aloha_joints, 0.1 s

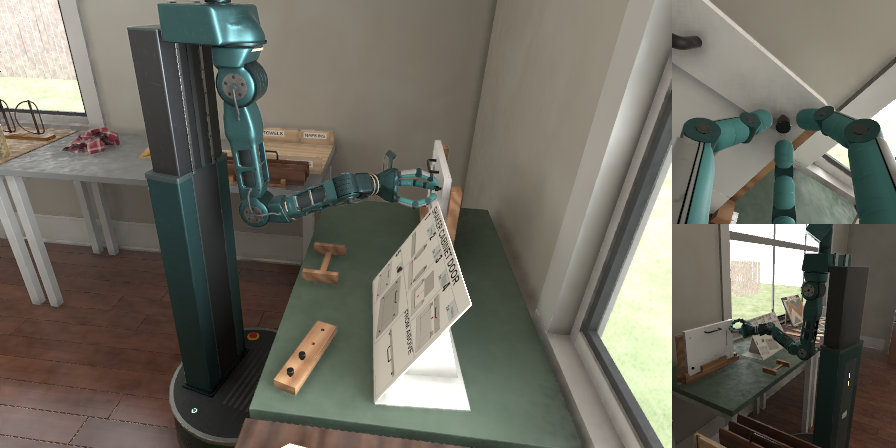R joints -11 -3 119 56 -52 34, 554 169 242, 98 22 0, 22 -96 17, 26, tips 0 -21 152, 19 11 153, -19 11 152. Torso joints 656. Base. Camera 688 -969 712, -30 83 -47, 94 35 2
[-0.189, -0.046, 2.084, 0.985, -0.910, 0.594, 0.18, 0.000, -0.021, 0.152, 0.019, 0.011, 0.153, -0.019, 0.011, 0.152, 0.656, 0.000, 0.000, 0.000]

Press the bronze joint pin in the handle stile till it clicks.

[-0.188, -0.080, 2.116, 0.987, -0.910, 0.591, 0.18, 0.000, -0.021, 0.152, 0.019, 0.011, 0.152, -0.018, 0.011, 0.152, 0.656, 0.000, 0.000, 0.000]
